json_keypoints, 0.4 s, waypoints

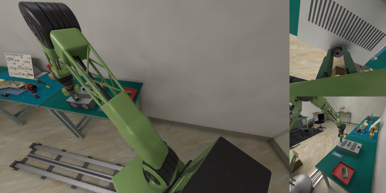R 852 213 92, 0 0 -100, -15 -99 0, 27. Camera 5 142 693, 57 -47 -67, -63 -78 0
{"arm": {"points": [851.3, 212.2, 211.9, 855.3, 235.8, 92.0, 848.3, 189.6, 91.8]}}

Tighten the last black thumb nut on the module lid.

{"arm": {"points": [851.2, 212.2, 212.9, 854.8, 232.8, 93.0, 848.8, 192.6, 92.8]}}
